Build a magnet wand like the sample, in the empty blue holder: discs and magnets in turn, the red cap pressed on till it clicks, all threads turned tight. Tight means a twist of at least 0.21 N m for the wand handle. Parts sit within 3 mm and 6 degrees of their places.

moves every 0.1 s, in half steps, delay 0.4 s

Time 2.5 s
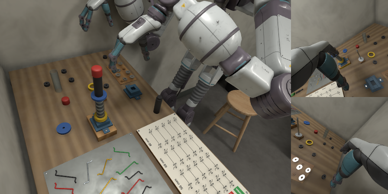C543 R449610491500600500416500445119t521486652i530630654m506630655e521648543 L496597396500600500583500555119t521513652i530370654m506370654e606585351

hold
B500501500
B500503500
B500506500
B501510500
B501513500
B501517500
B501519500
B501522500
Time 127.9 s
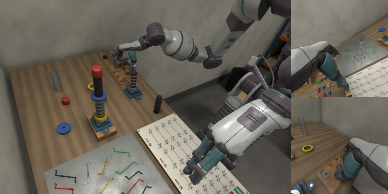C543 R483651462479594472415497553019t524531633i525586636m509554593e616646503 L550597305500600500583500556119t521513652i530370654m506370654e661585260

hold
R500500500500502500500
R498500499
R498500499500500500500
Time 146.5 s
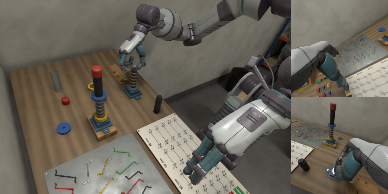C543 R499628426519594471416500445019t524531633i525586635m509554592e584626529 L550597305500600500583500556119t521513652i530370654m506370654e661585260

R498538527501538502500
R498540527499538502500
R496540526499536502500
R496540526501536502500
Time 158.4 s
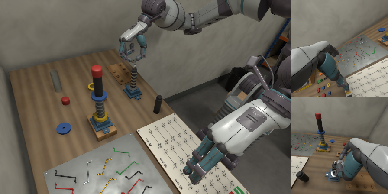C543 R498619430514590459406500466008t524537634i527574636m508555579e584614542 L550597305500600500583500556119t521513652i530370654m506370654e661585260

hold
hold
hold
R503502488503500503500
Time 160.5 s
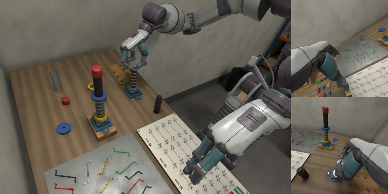C543 R499625425513593465408498460008t525536634i527575637m508555579e582614541 L550597305500600500583500556119t521513652i530370654m506370654e661585260

Rt500497500i500505500m500499504
Rt500495500i499508499m500499508
Rt499493500i498509499m500498509
Rt499496500i499506499m500500508
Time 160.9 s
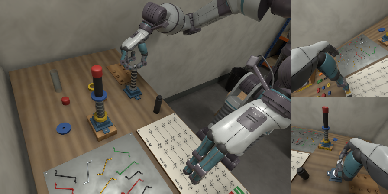C543 R499625425513593465408498460009t525536634i527575637m508555579e582614541 L550597305500600500583500556119t521513652i530370654m506370654e661585260

Rt499499500m500501506
Rt500502500
hold
R499500502m500500501
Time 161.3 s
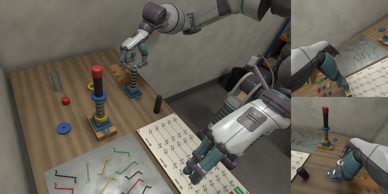C543 R499625425513593465408498460019t525529634i525584636m508553588e582614541 L550597305500600500583500556119t521513652i530370654m506370654e661585260

R498500506
R494498513
R488496528
R482494541
R487496531
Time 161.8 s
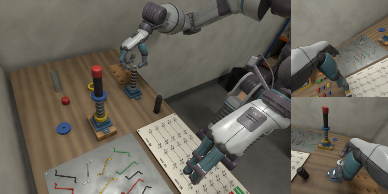C543 R499625425513593465408498460019t524531634i526586635m508555592e582614541 L550597305500600500583500556119t521513652i530370654m506370654e661585260

hold
hold
hold
hold
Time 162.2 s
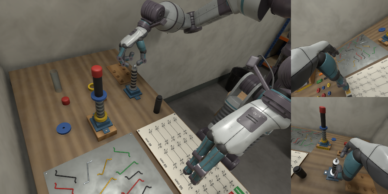C543 R498624429513593465408498460019t524531634i526586635m508554593e584612543 L550597305500600500583500556119t521513652i530370654m506370654e661585260

hold
Rt500497504i498505506
Rt500486515i496518516
Rt501472519i496533517
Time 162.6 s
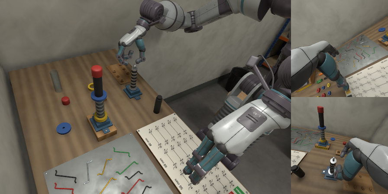C543 R497624432513593465408498460019t524531634i526586635m508554593e584612544 L550597305500600500583500556119t521513652i530370654m506370654e661585260

Rt501464513i499531510
Rt498471503i500522501
Rt497485498
Rt497494498
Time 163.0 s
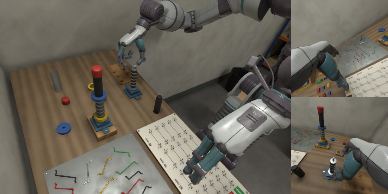C543 R497624432513593465408498460036t524521645i522600649m508554593e584612544 L550597305500600500583500556119t521513652i530370654m506370654e661585260

hold
hold
hold
hold
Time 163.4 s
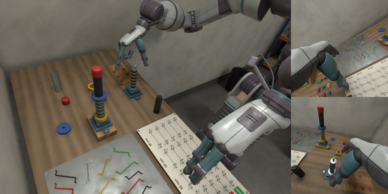C543 R497624432513593465408498460083t523488653i521628653m508554593e584612544 L550597305500600500583500556119t521513652i530370654m506370654e661585260

hold
R468502497502496501500t500507502i500492502
R434502491504490501500t500511502i500488502
R406502487507484504500t500513501i500487501
R393506487507484504500t499512500i500489500
R387504487507484506500t499510500i500490500
R389502486507482506500t500510500i500490500
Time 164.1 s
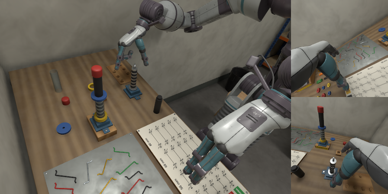C543 R495624431513593466409498459083t522487652i521627653m508554593e582611544 L550597305500600500583500556119t521513652i530370654m506370654e661585260

R389502486507482506500t500510500i500490500
R389504486507484506500t500510500i500490500e421488443
R387506486506484508500t500510500i500490500e426498432
R390506484506482508500t500510500i500495500e428498425
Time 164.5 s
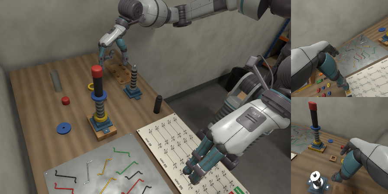C543 R473625429515595472414498449058t521504653i521610655m508554593e562603540 L549597305500600500583500556119t521513652i530370654m506370654e661585260

R389504486508482507500t500508500i500495500e428494420
R390504484508484507500t500502500i500494500m500500499
R390506484508484507500t500498500i500499500m500500501
R392504483506484508500t500501500i500499500m500500501
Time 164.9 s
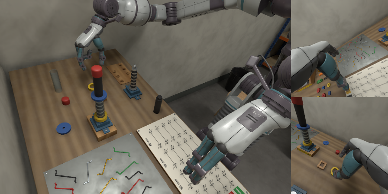C543 R450626427515597479422498438039t521516653i521597655m508554593e544599529 L550597305500600500583500556119t521513652i530370654m506370654e661585260

R406504487506486508500i500501500
R428506489507488506500
R461500493
R487500496501498502500
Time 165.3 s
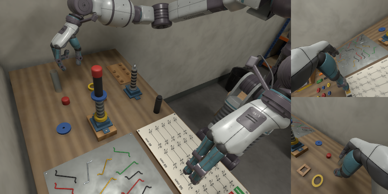C543 R430627425514598485430500429030t521522653i522591655m508554592e529597511 L550597305500600500583500556119t521513652i530370654m506370654e661585260

hold
hold
hold
hold
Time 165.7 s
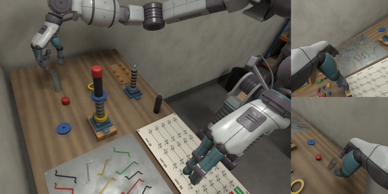C543 R411628422512599491437500422030t521523653i522593655m508554593e519593497 L549597305500600500583500556119t521513652i530370654m506370654e661585260

hold
hold
hold
R505504483
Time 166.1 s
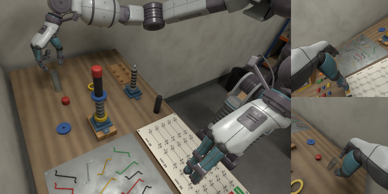C543 R411628423511599491437500422030t521523653i522593655m508554593e519593497 L550597305500600500583500556119t521513652i530370654m506370654e661585260

R509508469
R509516469
R505522483
R504526493
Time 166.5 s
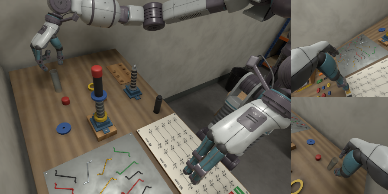C543 R411628423511599491437500422030t521523653i522593655m508554593e519593497 L550597305500600500583500556119t521513652i530370654m506370654e661585260

R502524499
hold
hold
R500500500
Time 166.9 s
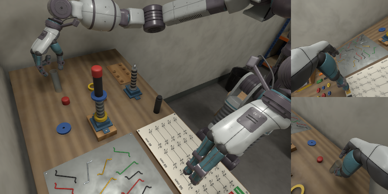C543 R412631417511599491437500422030t521523653i522593655m508554593e519595495 L550597305500600500583500556119t521513652i530370654m506370654e661585260

hold
Rt500502500i500498500
Rt500505500i500495500
Rt500505500
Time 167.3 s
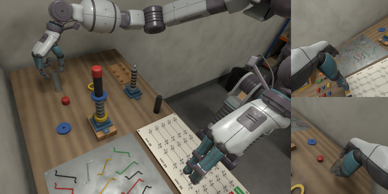C543 R412634417511599491437500422030t521523653i522593655m508554593e520596494 L550597305500600500583500556119t521513652i530370654m506370654e661585260

Rt500505500i501495500
Rt500505500i501495500
Rt500505500i501495500
Rt500505500i500495500
Rt500505500i500495500
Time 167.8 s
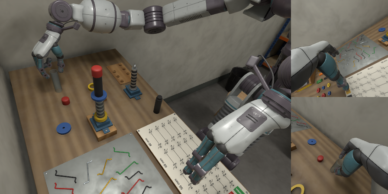C543 R413634417511599491437500422024t521527654i522589655m508554593e520596494 L550597305500600500583500556119t521513652i530370654m506370654e661585260

Rt500501500i500499500
Rt500506498i501494498m500500498
Rt501511497i502489497m500499496
Rt501514496i502487496
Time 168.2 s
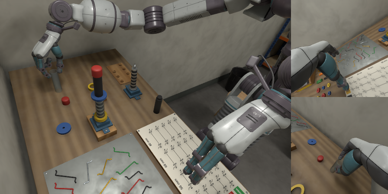C543 R413634417511599491437500422016t522533654i523583655m508554593e520596494 L550597305500600500583500556119t521513652i530370654m506370654e661585260

Rm500500496
R500492500t501514497i501487497m500500496
R504482501m500500496
R524468505m500500496
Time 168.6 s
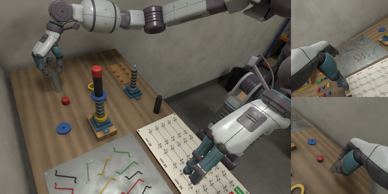C543 R413634417511599491437500422014t521534653i523582655m509554591e520596495 L550597305500600500583500556119t521513652i530370654m506370654e661585260

R548462508500498500500
R574456511i502486496m500500496
R588452513
R596450514m500501497
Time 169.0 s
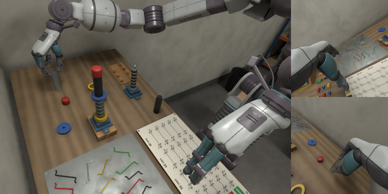C543 R413631417511599491437500422013t521535653i523582655m509554585e520596495 L550597305500600500583500556119t521513652i530370654m506370654e661585260

R596452514501498498500
R594452515
R594454515499498498500i502487497m500501498
R596452514499498498500
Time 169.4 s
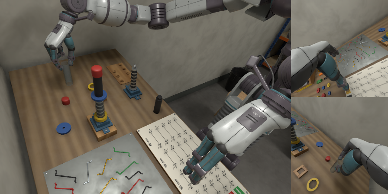C543 R429622420510599491438500422013t521535653i523581654m509554581e526596507 L550597305500600500583500556119t521513652i530370654m506370654e661585260

R596452514
R595450516
R595452516499498498500
R594454513
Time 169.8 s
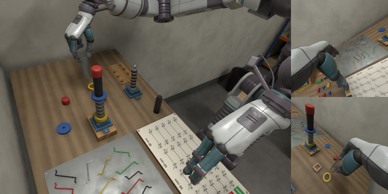C543 R446613422510599492438499421013t521535653i523581654m509555579e534593523 L550597305500600500583500556119t521513652i530370654m506370654e661585260

R594454513501498496500
R594452515501498496500
R592452515
R580460513501498498500
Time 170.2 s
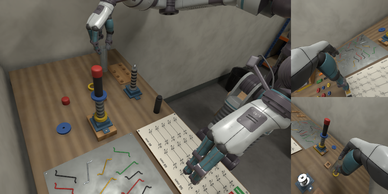C543 R466603425510599491439499421014t521535653i523582655m509556578e542587536 L550597305500600500583500556119t521513652i530370654m506370654e661585260

R564468510
R536482506
hold
hold
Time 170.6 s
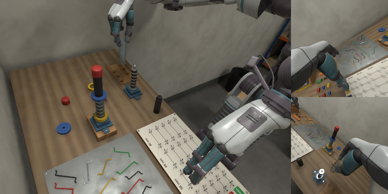C543 R488592428510599491440499420014t521535653i523582655m509556578e549583545 L550597305500600500583500556119t521513652i530370654m506370654e661585260

hold
hold
hold
hold
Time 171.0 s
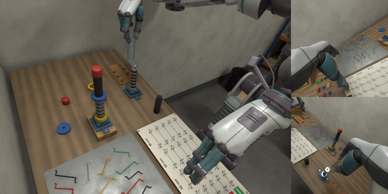C543 R495589429511599492440500420014t521535653i523582655m509556578e552583546 L550597305500600500583500556119t521513652i530370654m506370654e661585260

R514502489
R527506479
R527516479
R519528487e510524495
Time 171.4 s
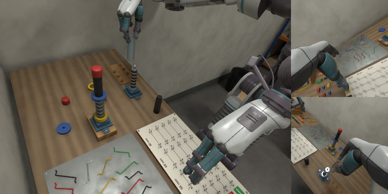C543 R495589429511599492440500420014t521535653i523582655m509556578e551583546 L550597305500600500583500556119t521513652i530370654m506370654e661585260

R510532495
R504528499
R500520500
R500514500
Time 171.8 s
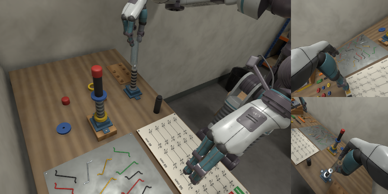C543 R499592426511599492440500420014t521535653i523582655m509556578e551583546 L550597305500600500583500556119t521513652i530370654m506370654e661585260

R500512500
R500512500
R500512500
hold
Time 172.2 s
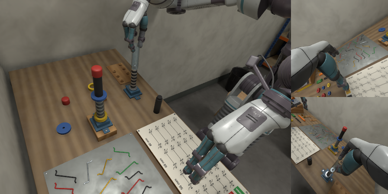C543 R500597425511599492440500420014t521535653i523582655m509556578e554588545 L550597305500600500583500556119t521513652i530370654m506370654e661585260

hold
hold
hold
hold
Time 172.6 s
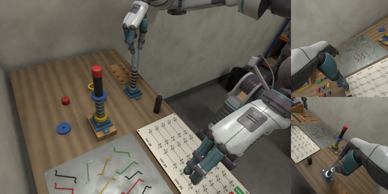C543 R500599425511599492440500420014t521535653i523582655m509556578e555589545 L550597305500600500583500556119t521513652i530370654m506370654e661585260

hold
hold
R500526500t503513496
R500554500
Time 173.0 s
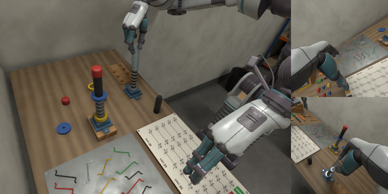C543 R500599425511599492440500420014t521535653i523582655m509556578e555589545 L550597305500600500583500556119t521513652i530370654m506370654e661585260

R500574500
R500580500
R500578500t500511498i501488497
R500572500t500509498i501490497
